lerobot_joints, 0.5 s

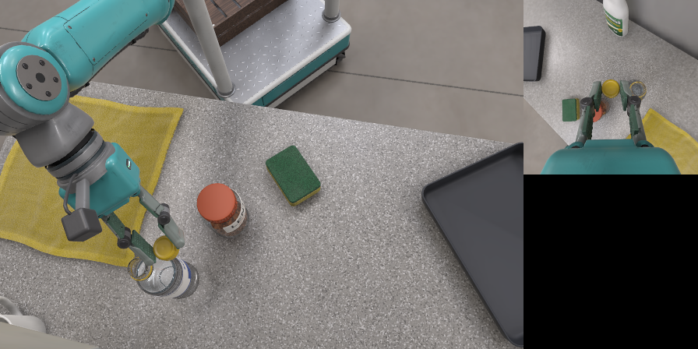R joints 50 74 46 30 -92 -31, 962 -617 1154, 63 1 -77, -15 -98 -13, 30. Camera 1139 -523 1664, -31 11 -94, 59 80 -11
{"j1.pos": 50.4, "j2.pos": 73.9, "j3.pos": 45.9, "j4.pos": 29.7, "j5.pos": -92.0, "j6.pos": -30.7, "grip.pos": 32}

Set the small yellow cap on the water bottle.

{"j1.pos": 52.3, "j2.pos": 78.8, "j3.pos": 34.2, "j4.pos": 28.3, "j5.pos": -84.3, "j6.pos": -42.9, "grip.pos": 21}
